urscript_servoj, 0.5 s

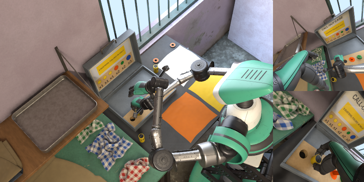R joints 83 0 -92 61 -141 76 -94, 614 63 62, 0 -1 -100, 96 -28 0, 25, tips 15 26 124, 24 65 126, 6 65 125, -10 43 56, -22 42 51. L joints 110 44 -69 108 73 -97 59, 512 124 395, 0 0 -100, -100 0 0, 96, tips 15 12 123, 21 -106 124, 4 -106 125, -13 -107 122, -28 -104 102. Torso joints 221. Base. Camera 13 838 1751, 33 -44 -83, -87 -48 -10
servoj([1.4458, 0.0057, -1.6030, 1.0719, -2.4576, 1.3304, -1.6333]) # right
rq_move(190) # right
set_thumb([0.015, 0.026, 0.124]) # right
set_index([0.024, 0.065, 0.126]) # right
set_middle([0.006, 0.065, 0.125]) # right
set_ring([-0.010, 0.043, 0.056]) # right
set_little([-0.022, 0.042, 0.051]) # right
servoj([1.9112, 0.7765, -1.2094, 1.8917, 1.2748, -1.6969, 1.0376]) # left
rq_move(0) # left
set_thumb([0.015, 0.012, 0.123]) # left
set_index([0.021, -0.106, 0.124]) # left
set_middle([0.004, -0.106, 0.125]) # left
set_ring([-0.013, -0.107, 0.122]) # left
set_little([-0.028, -0.104, 0.102]) # left
set_torso([0.221])
set_base([0.000, 0.000, 0.0000])

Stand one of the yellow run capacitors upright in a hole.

servoj([1.4420, 0.0013, -1.6079, 1.0634, -2.4590, 1.3227, -1.6318]) # right
rq_move(229) # right
set_thumb([0.016, 0.039, 0.121]) # right
set_index([0.023, 0.058, 0.123]) # right
set_middle([0.006, 0.059, 0.123]) # right
set_ring([-0.011, 0.042, 0.056]) # right
set_little([-0.021, 0.041, 0.052]) # right
servoj([1.9109, 0.7761, -1.2097, 1.8900, 1.2745, -1.6962, 1.0365]) # left
set_base([0.000, 0.000, 0.0002])
